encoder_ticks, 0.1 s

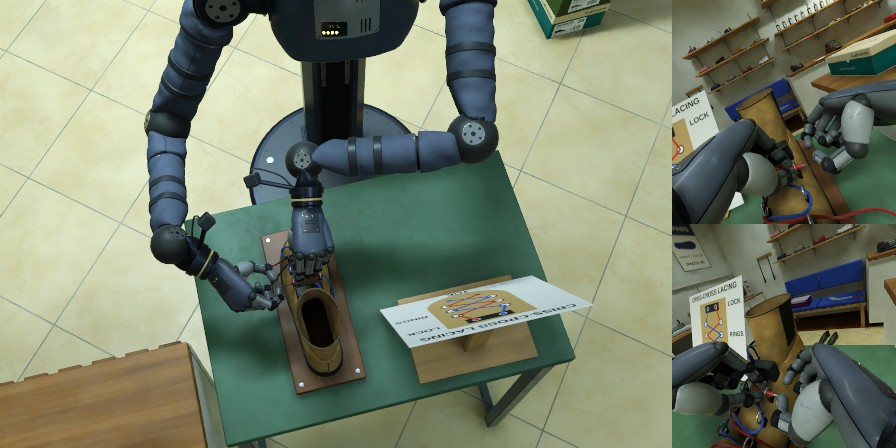R joints 16 29 -1 92 86 -66 5, 550 -191 103, -10 83 -54, 97 19 11, 5, tips 17 32 106, 18 61 108, 6 43 74, -10 40 66, -21 40 59. L joints 72 -2 -99 93 7 -89 112, 539 -155 108, 44 -19 -88, -90 -12 -43, 0, tips 15 -40 125, 16 -55 126, 7 -45 63, -10 -42 56, -22 -41 51. Torso joints 703. Base. Camera 1085 -153 1589, -40 5 -92, 14 99 -1
2231,2374,2034,3095,3021,1292,2102,5,17,32,106,18,61,108,6,43,74,-10,40,66,-21,40,59,2863,2021,919,3103,2132,1036,3322,0,15,-40,125,16,-55,126,7,-45,63,-10,-42,56,-22,-41,51,703,0,0,2048

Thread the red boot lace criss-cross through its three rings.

2225,2370,2038,3100,3021,1300,2097,5,17,32,107,17,61,107,6,43,74,-10,40,65,-21,40,59,2849,2019,934,3097,2119,1036,3305,1,16,-51,121,18,-42,121,7,-45,63,-10,-42,57,-21,-40,52,702,0,0,2048
